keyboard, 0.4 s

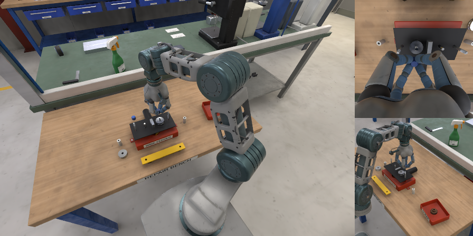R -90 550 520, 0 100 1, -93 0 36, 15, tips 0 -16 156, 18 0 157, 0 18 157, -17 0 157. Base. Camera 688, 0 76 65, 100 0 0

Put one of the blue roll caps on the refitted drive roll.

> d3 f9 s22 x15
